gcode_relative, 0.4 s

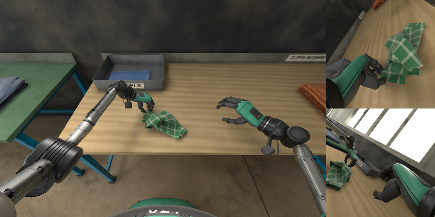R 451 -252 157, 54 45 -71, 55 45 70, 46, tips 15 16 124, 21 77 125, 4 78 125, -12 78 122, -28 80 109. L 579 92 25, 2 -4 -100, -39 92 -4, 15, tips 15 -32 124, 21 -62 125, 4 -62 125, -13 -59 122, -28 -61 110. Base. Head 0 45. Camera 106 0 569, 67 0 -74, 0 -100 0

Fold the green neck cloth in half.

T1 G91 G1 X0.0 Y0.0 Z0.0 A0.0 B0.0 C0.0 S46.7
T2 G91 G1 X0.0 Y0.0 Z0.0 A0.0 B0.0 C0.0 S0.9
T2 M100 (thumb) 0.2 -5.9 0.1
T2 M100 (index) 0.0 6.8 0.1
T2 M100 (middle) 0.0 6.1 0.1
T2 M100 (ring) 0.0 6.4 0.1
T2 M100 (little) -0.3 8.0 0.1
